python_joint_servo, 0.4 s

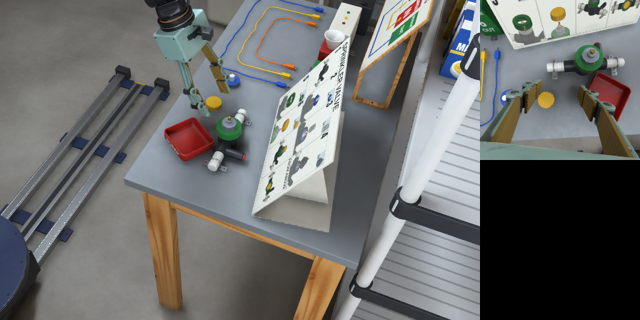R joints -43 52 106 -75 16 -53, 727 514 75, 41 0 -91, -20 -98 -9, 88. Torso joints 228. Camera 1111 -442 1083, -18 60 -78, 93 36 6
arm.servo_j([-0.742, 0.905, 1.845, -1.317, 0.286, -0.920])
arm.gripper.move(0.088)
torso.move(0.228)

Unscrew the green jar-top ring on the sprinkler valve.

arm.servo_j([-0.695, 0.904, 1.762, -0.751, 0.337, -1.315])
